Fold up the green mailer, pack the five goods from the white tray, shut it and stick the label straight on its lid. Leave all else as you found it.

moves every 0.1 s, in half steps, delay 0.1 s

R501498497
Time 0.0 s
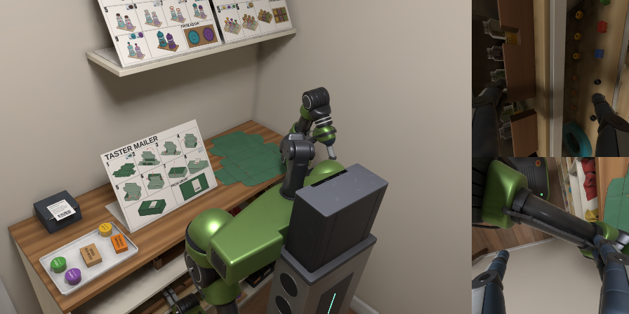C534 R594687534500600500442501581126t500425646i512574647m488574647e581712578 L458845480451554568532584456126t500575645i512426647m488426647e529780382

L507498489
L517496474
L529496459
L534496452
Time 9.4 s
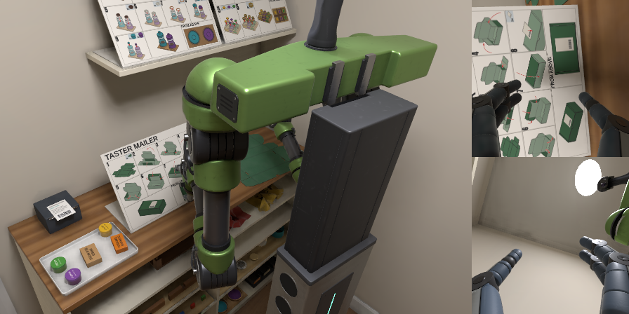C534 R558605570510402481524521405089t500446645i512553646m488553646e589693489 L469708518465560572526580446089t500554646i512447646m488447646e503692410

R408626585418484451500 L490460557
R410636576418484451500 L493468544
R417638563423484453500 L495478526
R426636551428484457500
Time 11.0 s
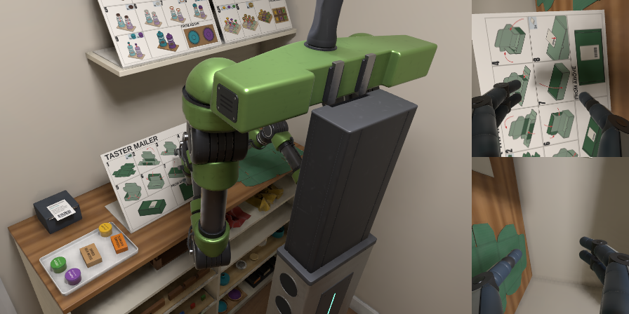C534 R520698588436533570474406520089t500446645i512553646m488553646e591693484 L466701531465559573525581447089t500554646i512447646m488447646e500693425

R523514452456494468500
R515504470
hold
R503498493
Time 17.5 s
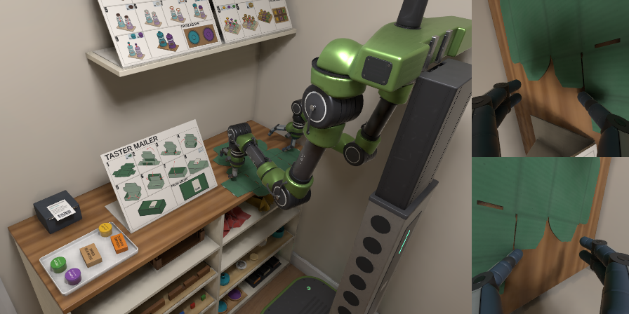C534 R573733638444577531432436537088t500448646i512553646m488553646e644692559 L511732579472577558532564431088t500552646i512447646m488447646e565691485

R510504466501494502500t500492499 L524504453t500508499
R508504474 L516504465t500509499
hold
Rt500491499 Lt500509499
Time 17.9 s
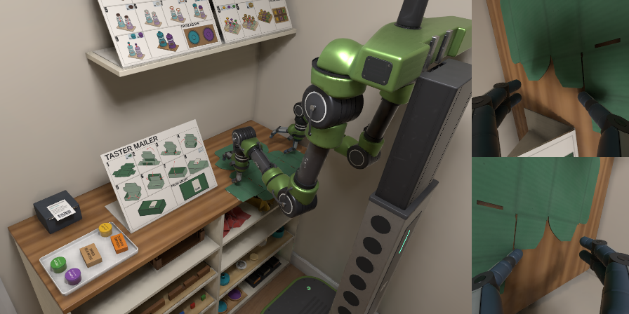C534 R574733634443577530432436534088t500448646i512553646m488553646e646692556 L514732573470576557534564432088t500552646i512447646m488447646e568692481

L503504493
R501504495t500491499 Lt500510498
Rt500491499
R496490498498504501500t500482498i500508500m500508500 L502492496t500495500i500509500m500509500
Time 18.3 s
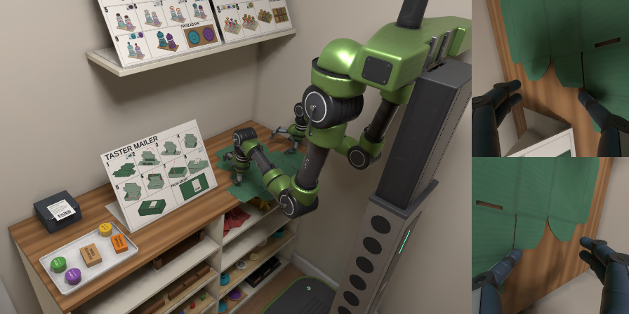C534 R574733633443576529432436534089t500447646i512553646m488553646e646692556 L514732573470576557534564432088t500552646i512447646m488447646e568692480

R485462506495510503500t500475497i500516500m500516500 L503470498t500489500i500512500m500512500
R471450517491522505500t500466493i500515501m500515501 L508450502t500488500i500512500m500512500
R456456528488536507500i500511501m500511501 L517440506503498501500t500489500i500505500m500505500
R446472534484548507500t500496500i500508500m500508500 L533450501504498502500t500495500i500505500m500505500
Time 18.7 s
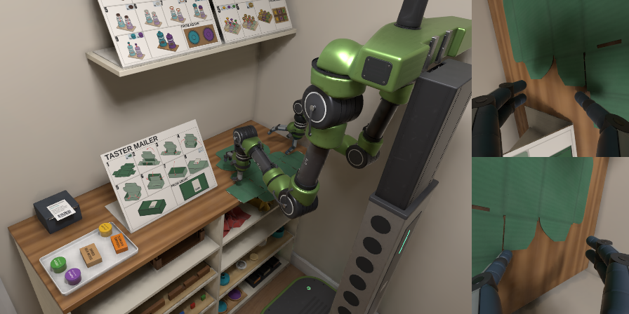C534 R571728635444577531435436541126t500419642i512568647m488568647e643692560 L515728573470577557535564432068t500543646i512458646m488458646e568692480

R440488536480554510500t500508504 L550468494506500506500t500497500
R439498531478558506500t500511505 L562482484508502509500t500489498i500511499m500511499
R441504526475560505500 L570492477509502511500t500497500i500502500m500502500
R444504519474562504500 L574498472512502512500t500501500
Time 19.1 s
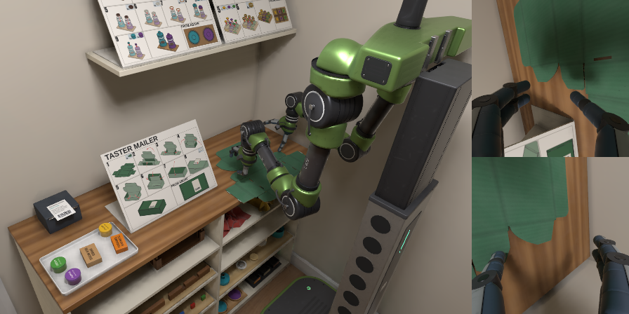C534 R561726641451578539454439565126t500423645i512574647m488574647e635689568 L522723572468574559532567434054t500536645i512464646m488465646e572693474

R447506513472562500500 L575500469512502512500
R450506506471560498500 L574502468513502511500m500498500
R453506500469560495500 L574502468514504508500
R458504492470558492500 L574502468516504507500m500499500
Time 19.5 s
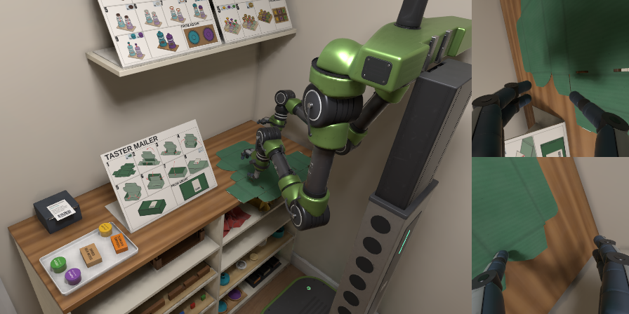C534 R554727643464584541477449583126t500425645i512574647m488574647e629686573 L533723568464568563528573437059t500539645i512463646m488463646e576693465

R461504486469558491500 L574502468516504507500
R465504477467556487500 L574502468516504507500
R469504467466556485500 L574502468517506506500
R475504461466554483500 L574502468517506506500
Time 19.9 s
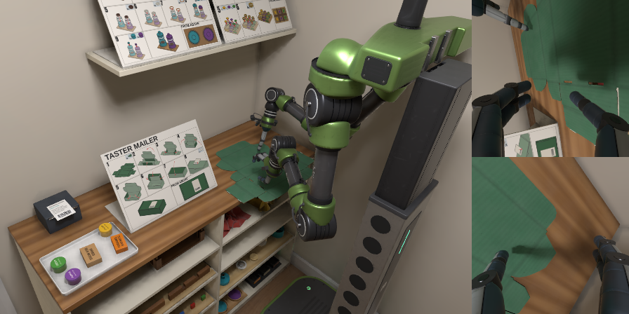C534 R547729641483593533507467594126t500425645i512574647m488574647e619681580 L546723563462561570523579444059t500539645i512463646m488462646e578690448

R479506452464554479500 L574502468518508503500
R482506446465552477500 L574502468518508503500
R488506440464550475500 L572504469517508501500
R492506432463548473500 L574508472517508501500
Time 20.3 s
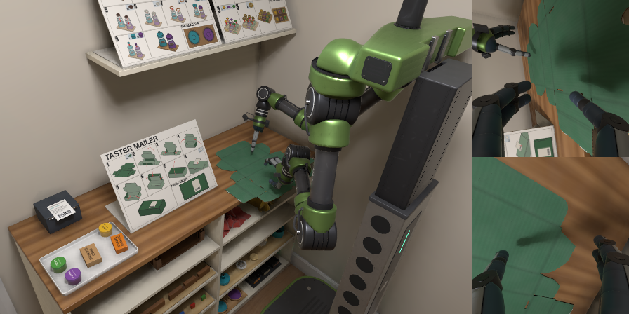C534 R544730634500598520530481594126t500425645i512574647m488574647e614677583 L556723559463553576520585450059t500539645i512463646m488462646e575688439

R497506428464546470500 L573510478517506501500
R501506423463546466500 L575516486518504503500
R506506420462544464500 L576520490519502505500
R510506415463542461500 L579522495517502506500
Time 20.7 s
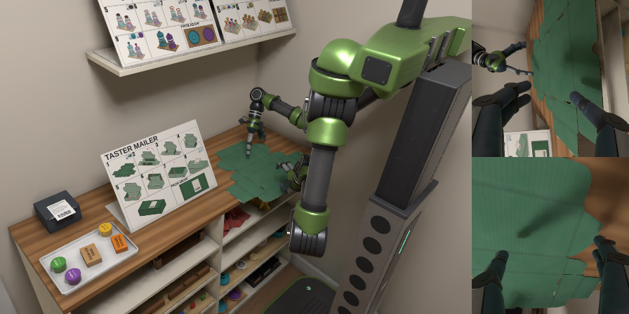C534 R543731623519598497552493585126t500425645i512574647m488574647e609674584 L568725555465545582517589458059t500539645i512463646m488462646e566685432

R513506413463540461500 L578522498517502506500
R513506425471532466500 L566518498515502505500
R511502452481520479500 L543512498
hold
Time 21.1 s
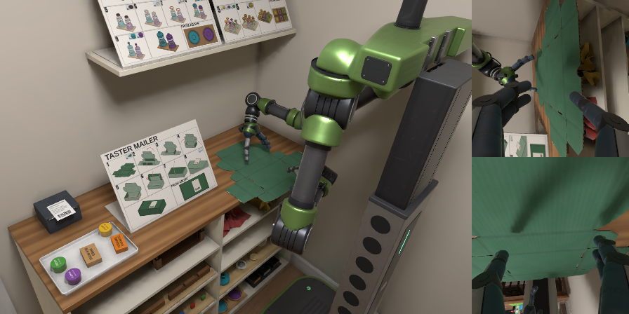C534 R545732608536588470570495572126t500425645i512574647m488574647e605672584 L581728555464535586513594467059t500539645i512463646m488462646e555685438

hold
hold
hold
R499524494495504496500 L502538496507502503500
